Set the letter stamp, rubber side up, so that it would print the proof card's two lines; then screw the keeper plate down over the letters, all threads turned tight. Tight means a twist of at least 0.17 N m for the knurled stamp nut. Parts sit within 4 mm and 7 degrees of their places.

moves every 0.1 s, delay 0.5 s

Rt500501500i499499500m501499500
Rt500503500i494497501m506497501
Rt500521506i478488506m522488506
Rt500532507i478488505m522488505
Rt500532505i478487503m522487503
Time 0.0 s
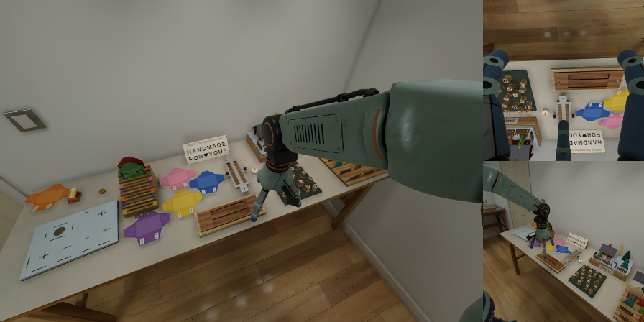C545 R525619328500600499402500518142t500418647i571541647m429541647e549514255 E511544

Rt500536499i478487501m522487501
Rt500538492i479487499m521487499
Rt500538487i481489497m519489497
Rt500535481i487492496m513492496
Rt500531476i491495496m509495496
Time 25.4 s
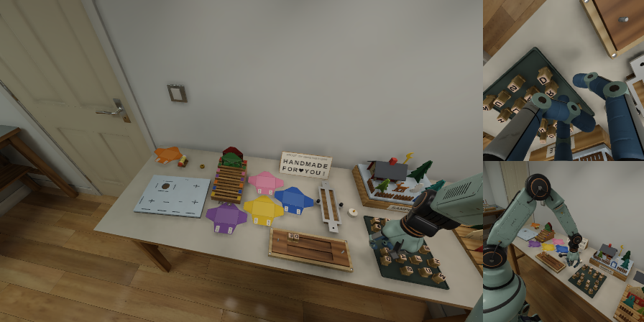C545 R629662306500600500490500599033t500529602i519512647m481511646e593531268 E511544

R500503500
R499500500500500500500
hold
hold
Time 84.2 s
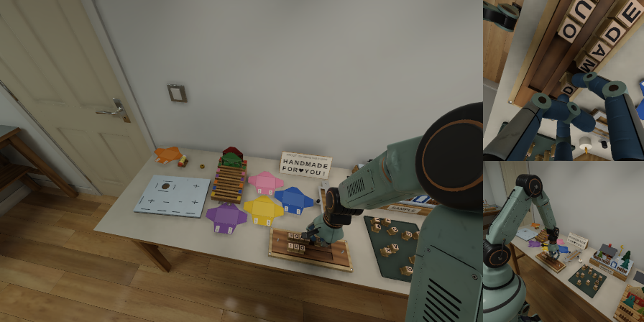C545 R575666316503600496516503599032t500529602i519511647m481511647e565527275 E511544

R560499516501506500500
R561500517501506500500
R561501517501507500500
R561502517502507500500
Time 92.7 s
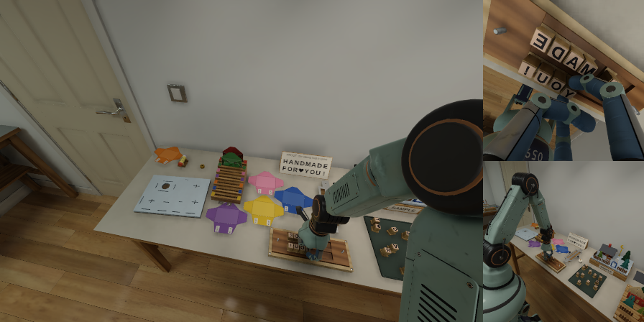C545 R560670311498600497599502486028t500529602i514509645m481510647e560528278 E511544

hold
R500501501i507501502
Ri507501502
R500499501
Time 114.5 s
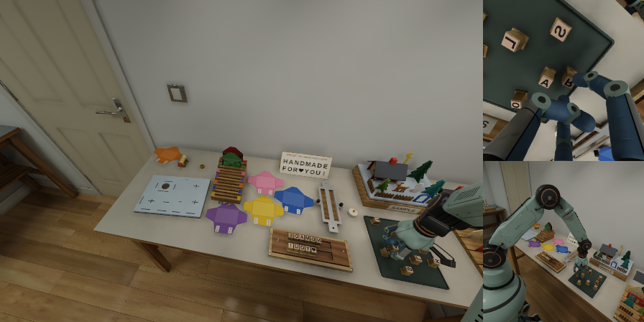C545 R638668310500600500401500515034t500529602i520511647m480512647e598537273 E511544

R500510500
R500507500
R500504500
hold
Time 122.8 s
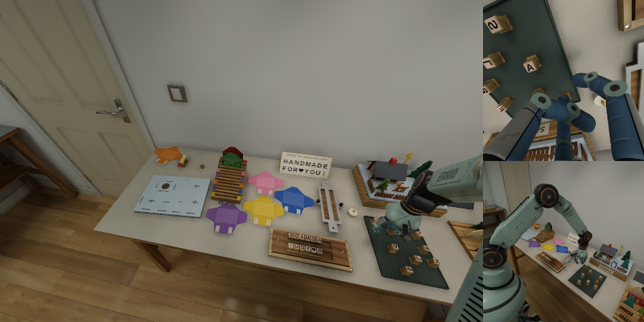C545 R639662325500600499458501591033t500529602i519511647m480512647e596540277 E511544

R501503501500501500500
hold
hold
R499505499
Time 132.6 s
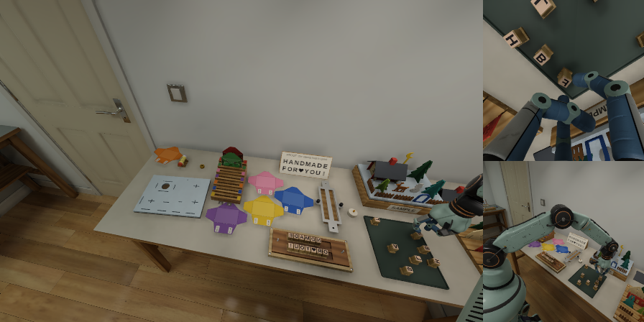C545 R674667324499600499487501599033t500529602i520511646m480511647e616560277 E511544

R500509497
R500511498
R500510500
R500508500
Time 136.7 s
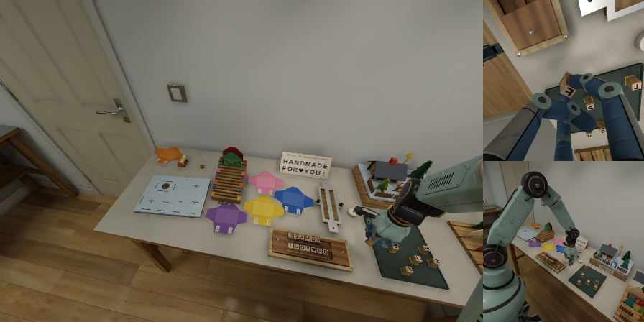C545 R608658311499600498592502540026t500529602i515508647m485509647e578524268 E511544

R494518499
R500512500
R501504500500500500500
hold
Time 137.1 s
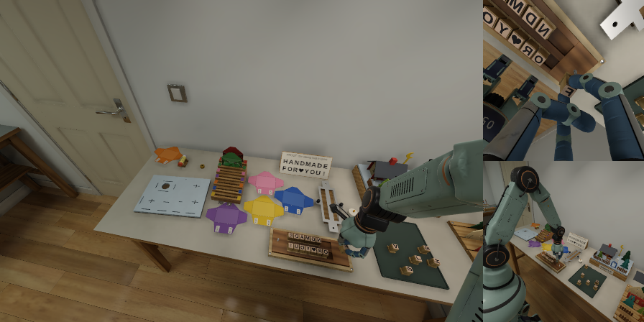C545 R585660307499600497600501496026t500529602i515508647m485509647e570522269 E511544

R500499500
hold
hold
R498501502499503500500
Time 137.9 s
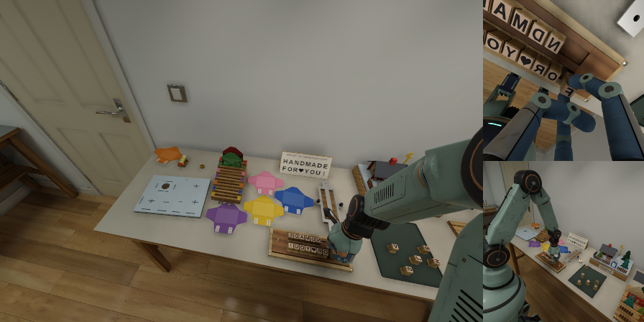C545 R582666307498600497599501486026t500529602i515508647m485509647e570525272 E511544

R500504499
R500505500
R500505500
R500504500
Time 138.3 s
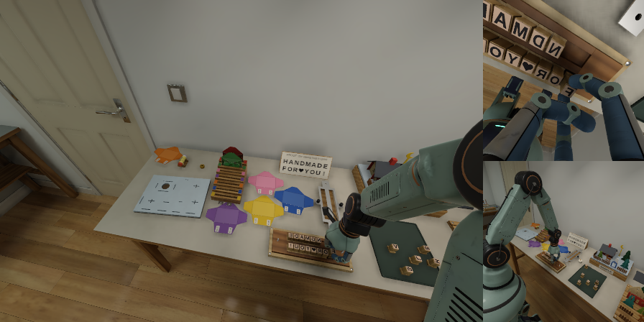C545 R580667308498600495598501480026t500529602i515508647m485509647e570526274 E511544

R500503500
R500503500
hold
R500501500
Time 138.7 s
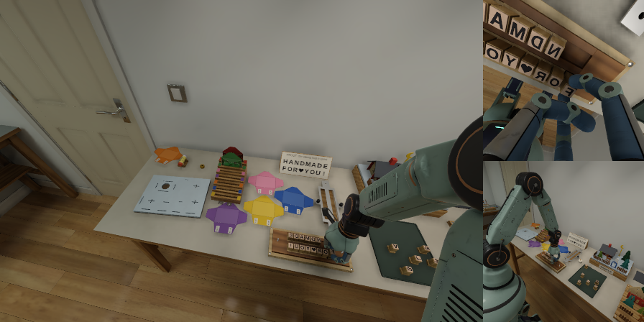C545 R580669307498600495598501480026t500529602i515508647m485509647e570527275 E511544

hold
hold
Ri503502500m497502500
hold
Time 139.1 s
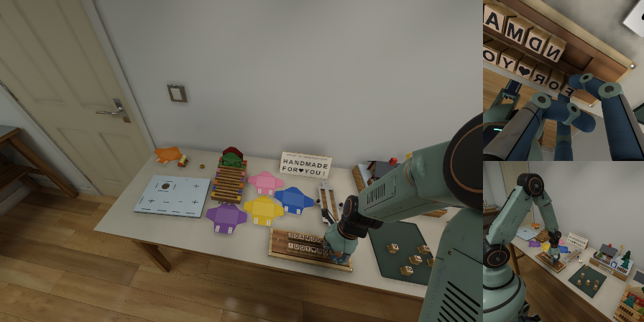C545 R580670307498600495598501480026t500529602i515508647m485509647e570528276 E511544

hold
Ri503502500m497502500
Ri502501500m498501500
hold
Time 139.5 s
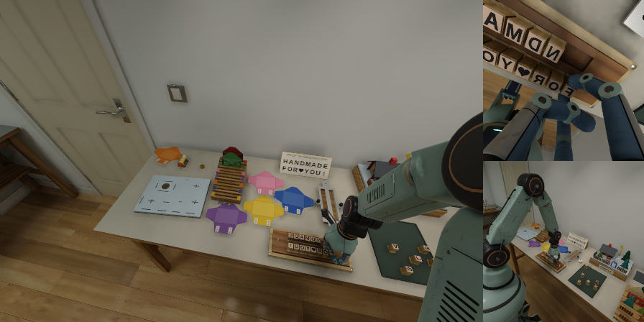C545 R580670307498600495598501480026t500529602i515508647m485509647e570528276 E511544

Ri501501500
hold
hold
R502488500
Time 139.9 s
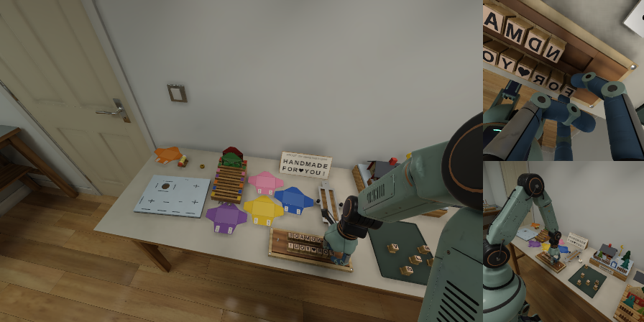C545 R580670307498600495598501480031t500529602i519510647m482511647e570528276 E511544

R507478501
R524479502501500500500
R543486504501499500500
R555493507501499499500
R559497507501499499500
R560499507502499499500
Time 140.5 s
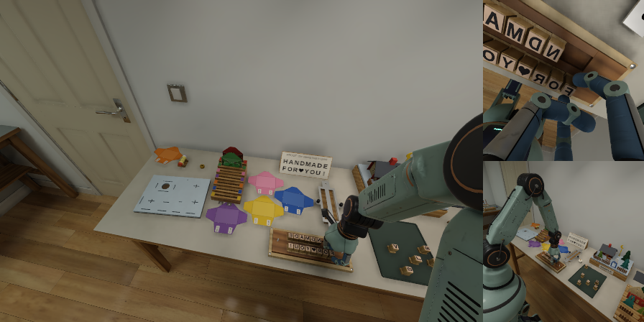C545 R581667307498600495598501480033t500529602i520511647m481511647e570525272 E511544

R560500506
R560501506501499498500
R558503507501499498500
R551507506501499498500
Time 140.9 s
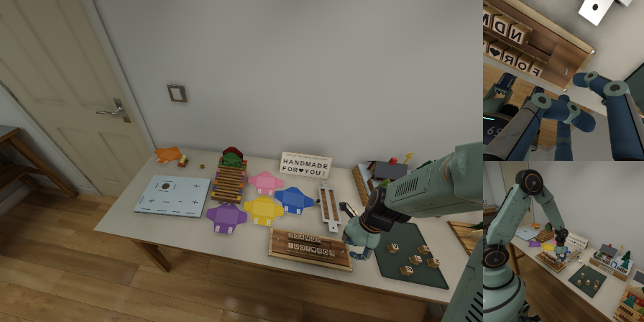C545 R600662310498600497598501481033t500529602i520511647m481511647e579526270 E511544

R541510505501499499500
R525513503501499499500
R512515501
R503510501
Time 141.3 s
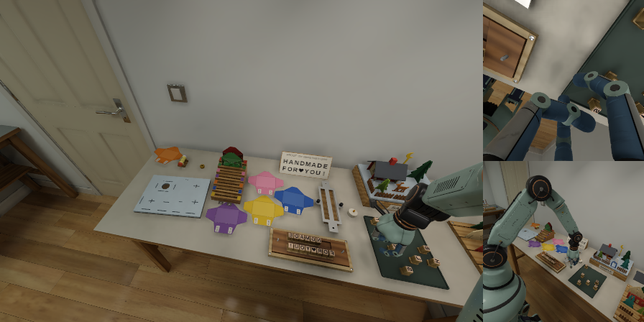C545 R626662313499600499598501483033t500529602i520511647m481511647e591533272 E511544

hold
hold
hold
R500505499
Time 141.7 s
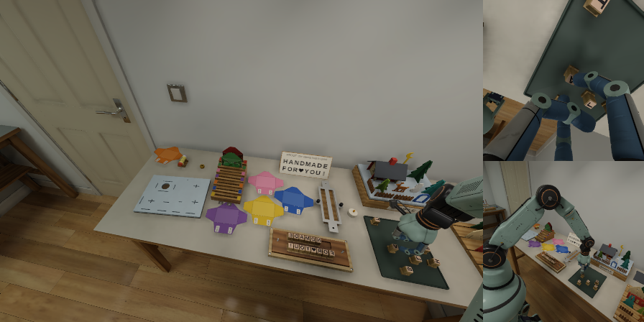C545 R641667314499600500599501484033t500529602i520511647m481511647e599539274 E511544

R500510499
R500511499
R500510500
R500508500
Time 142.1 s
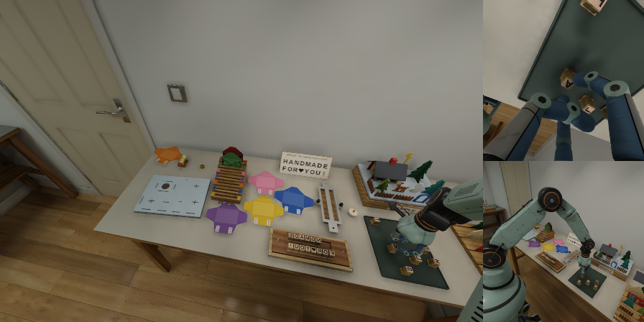C545 R642668314500600500599500484033t500529602i520511647m481511647e599540275 E511544

R500504500
R500502500
hold
hold
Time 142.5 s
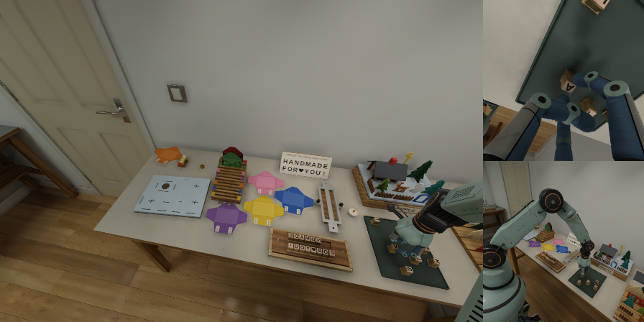C545 R642672314500600500599500484033t500529602i520511647m481511647e601542276 E511544

hold
Ri497499500m503498500
hold
hold
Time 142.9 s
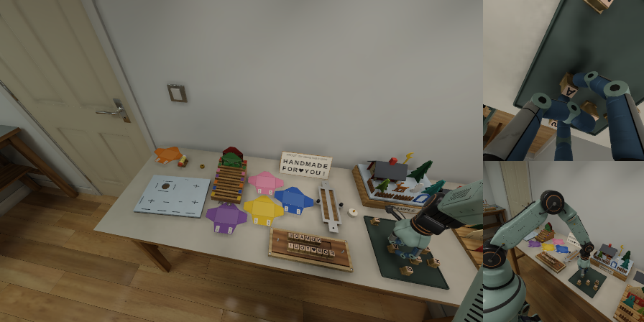C545 R642674314500600500599500484033t500529602i520511647m481511647e601543277 E511544

Ri497498500m503498499
Ri497498500m503498499
Ri497498500
Ri496498500m503498500
Ri496498499m503499500
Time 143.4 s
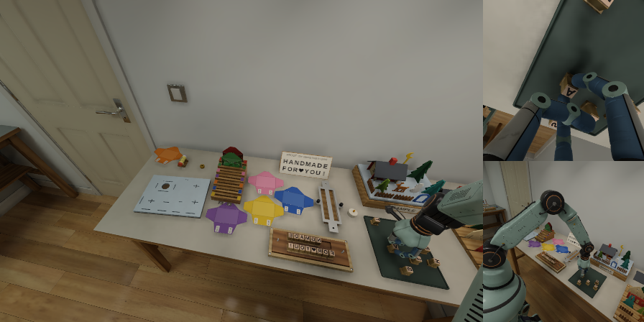C545 R642674314500600500599500484029t500529602i518510647m483510647e601543277 E511544

Ri495498498
R500500500i494498497m505500499
Ri493499497m506500498
Ri493499497m507500497
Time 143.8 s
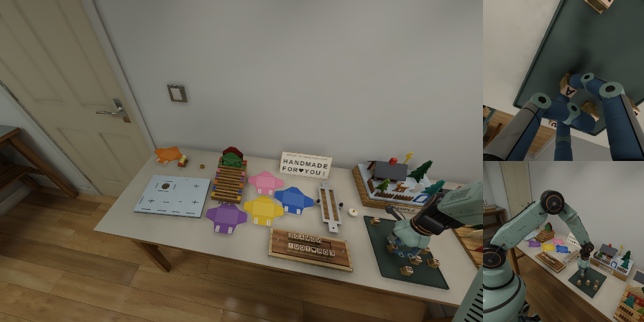C545 R642674314500600500599500484027t500529602i516509648m484508647e601543277 E511544

R500498500
R500487500
R499476500500497500500
R495472500500486500500
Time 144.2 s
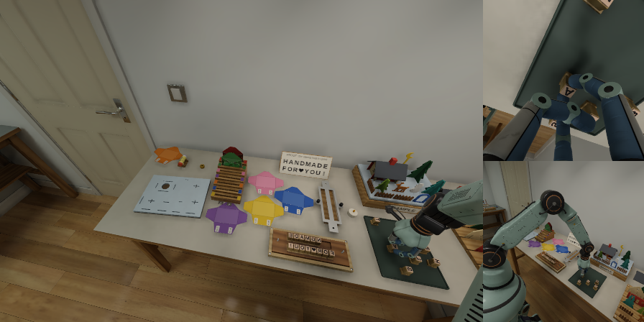C545 R642674314500600500599500484026t500529602i515508647m484508648e601543277 E511544

R491473500500474500500
R483480501500464500500
R476487501499458499500
R471493501499456499500
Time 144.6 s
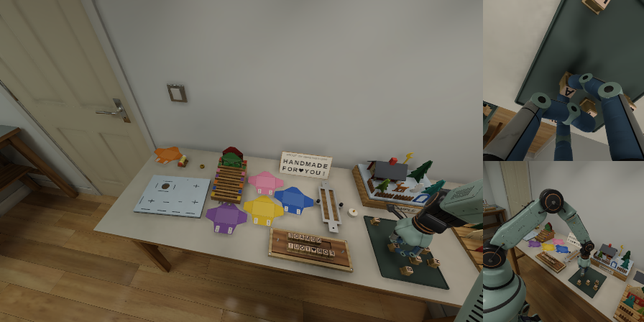C545 R642669314500600500599500486026t500529602i515508647m485508647e599540275 E511544

R469496501499456500500
R468497501499456500500
R466498502500456500500
R465500502500456500500
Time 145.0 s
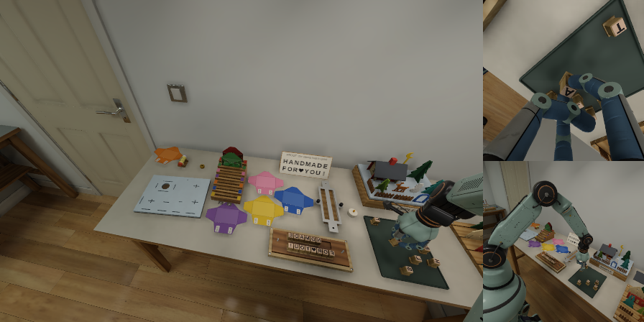C545 R635660314501600500594499535026t500529602i515508647m485509647e593533271 E511544

R465500501499456500500
R466500501499456500500
R466500501499456500500
R466500501499456499500
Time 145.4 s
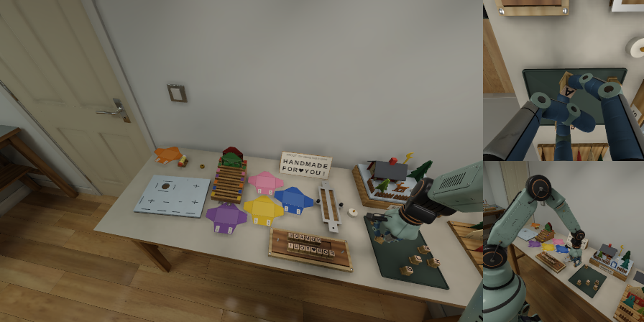C545 R621658315501600500552499585026t500529602i515508647m485509647e585528270 E511544

R466501502499456499500
R467501502499456500500
R469502501499456500500
R472503501499456500500
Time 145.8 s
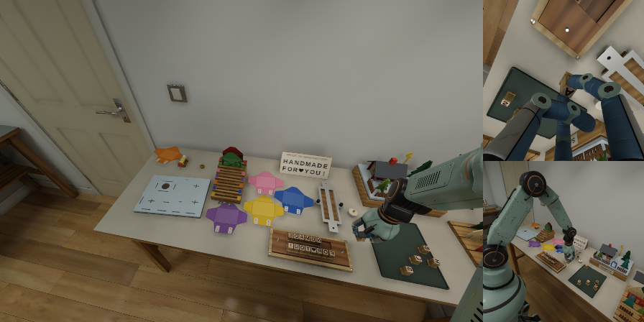C545 R606658316502600500489500599026t500529602i515508647m485509647e578525270 E511544

R475505501499457500500
R482508501499463500500
R489512501499472500500
R495516500499484500500
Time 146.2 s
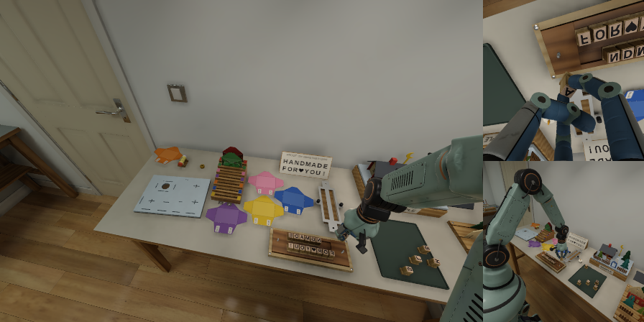C545 R591659316503600500430501571026t500529602i515508647m485509647e571524270 E511544

R499517500500495500500
R500510500
hold
R500500500
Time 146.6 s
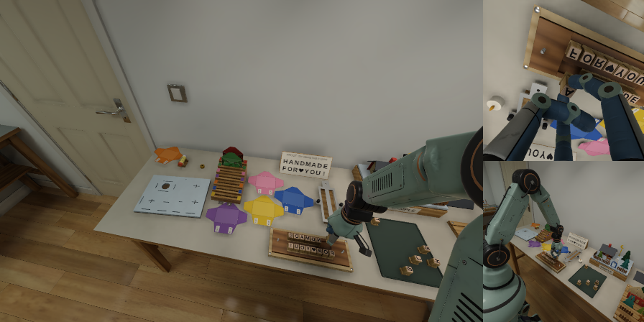C545 R583662317503600500403502524026t500529602i515508647m485509647e568525272 E511544

hold
R500500500
R497500499500502501500
R494501499501503501500
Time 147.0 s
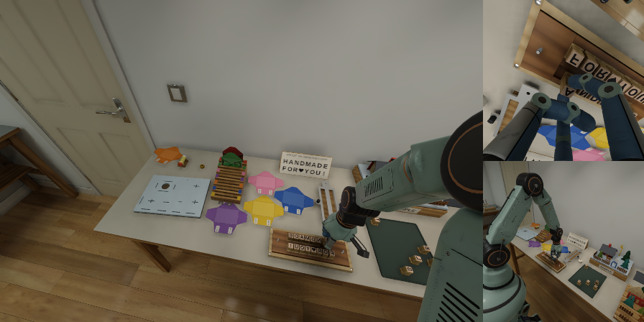C545 R583667316503600500402502519026t500529602i515508647m485509647e569527276 E511544

R495503499
R498504500
R499505501
R500505500
R499505500
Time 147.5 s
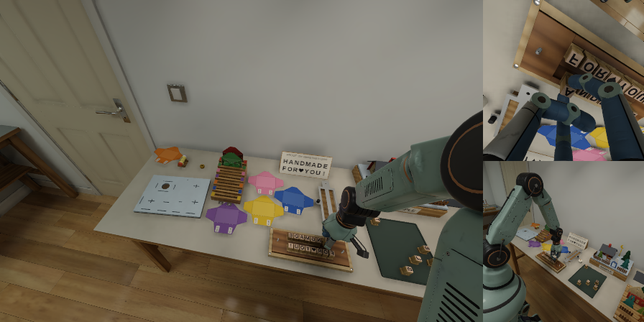C545 R582667316502600501402502521026t500529602i515508647m485509647e569527276 E511544

R499504500
R499502500
R499501500
hold
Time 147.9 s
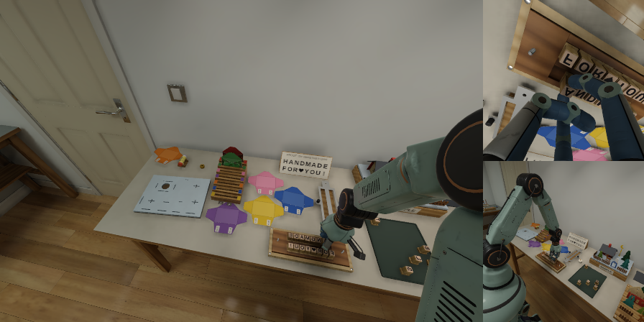C545 R581669316502600501402501522026t500529602i515508647m485509647e569528277 E511544

hold
hold
Ri503501500m497501500
hold
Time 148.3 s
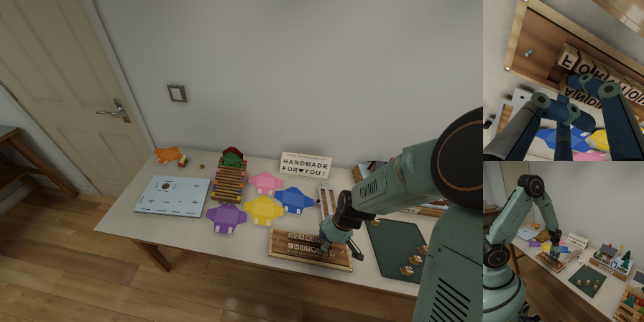C545 R581670316502600501402501522026t500529602i515508647m485508647e569529278 E511544

Rm498502500
Ri502502500m498502500
Ri502502500
Ri503502500m499500500
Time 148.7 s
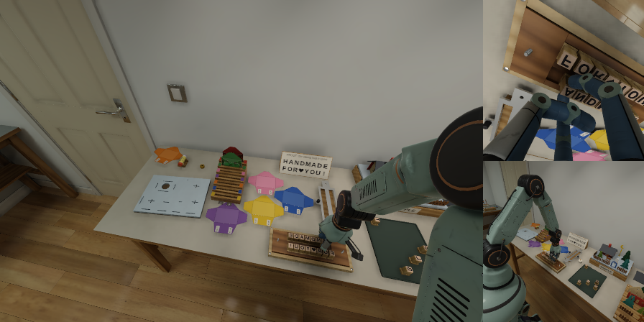C545 R580670316502600501402501522026t500529602i515508647m484509647e569529278 E511544

Ri504501500
Ri505501501m501500500
Ri507502502
hold
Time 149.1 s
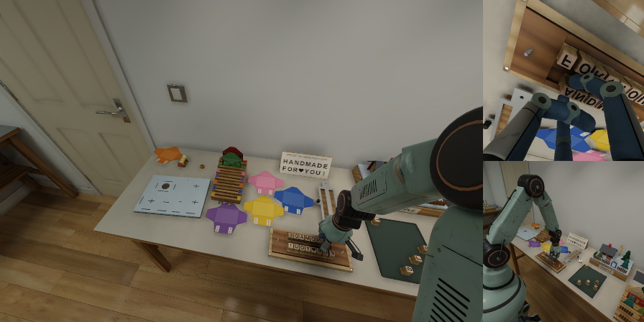C545 R580670316502600501402501522029t500529602i516509646m481511647e569529278 E511544

Ri506501502
Ri505501502
hold
R500497500500501500500i500503501
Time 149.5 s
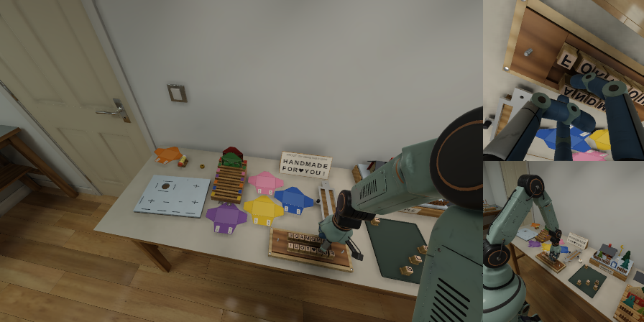C545 R580670316502600501402501522031t500529602i518509646m481511647e569529278 E511544

R503485499500504500500i497503500
R512477498500510500500i496501500
R531481494500520500500i498499499m499500500
R549488491500529501500i499499499
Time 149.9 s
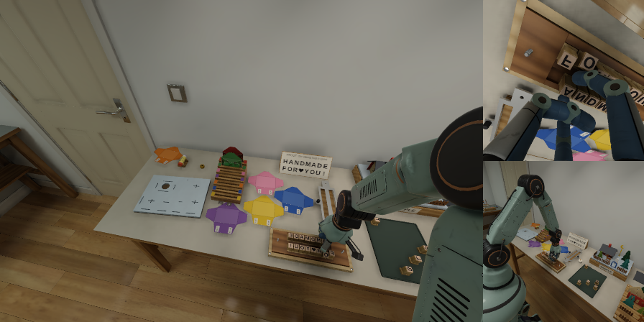C545 R580670316502600501402501522033t500529602i522510647m482511647e569529278 E511544

R558494490501532501500
R562497489500532500500
R563499488500531500500
R562500489500530500500m499501499
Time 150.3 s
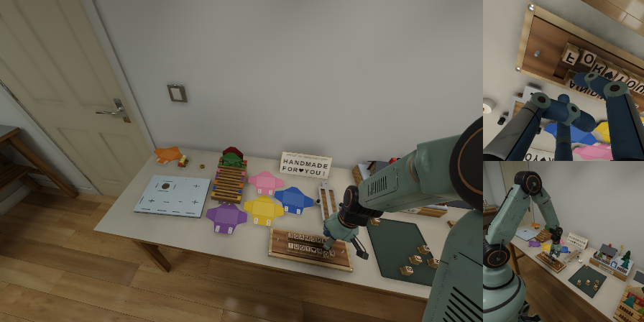C545 R587663315502600501407501537032t500529602i520512648m482511647e571525272 E511544

R562500489500530500500
R562500489500530500500
R563500488500531500500
R562501488499531499500
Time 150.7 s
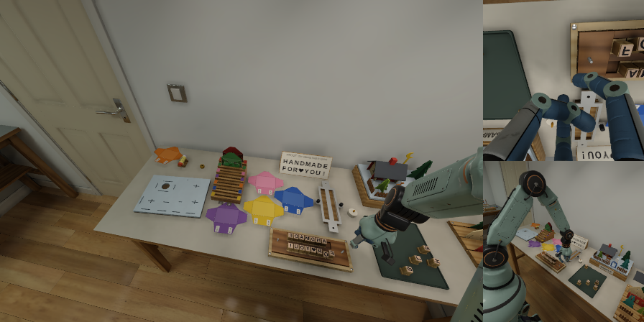C545 R613661310500600501435499576032t500529602i519511647m481511647e582527269 E511544

R561503489499531499500
R559505490500530500500
R553508491500528500500
R541512492500524499500
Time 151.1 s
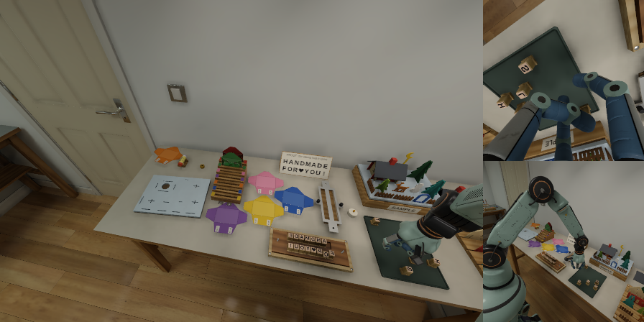C545 R640661305500600501476499597033t500529602i519511647m480512646e596532268 E511544

R525515496500517499500
R511515499500510499500
R503509500
hold
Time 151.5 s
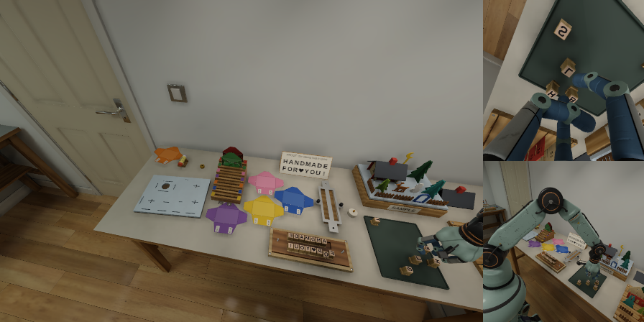C545 R665663301499600500521500598033t500529602i519511647m480512646e610542267 E511544

hold
R500500500500500500500
hold
R499504499
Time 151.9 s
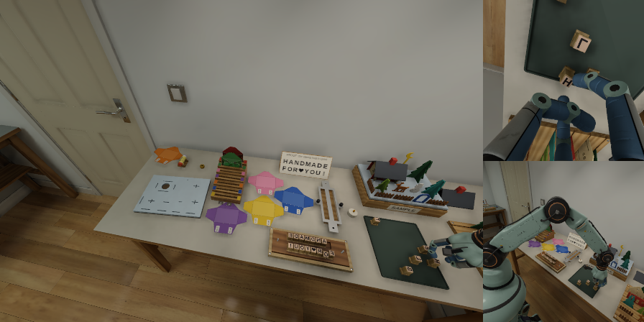C545 R672669299500600500538500593033t500529602i519511647m480512646e615548267 E511544

R498508498
R499510499
R500510500
R500509500
R500506500
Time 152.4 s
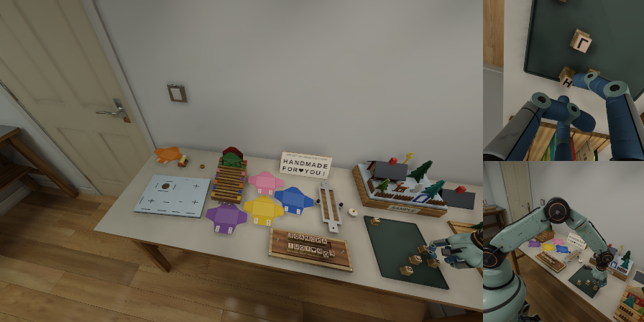C545 R672669300500600500538500593033t500529602i519511647m480512646e615548267 E511544

hold
hold
hold
hold
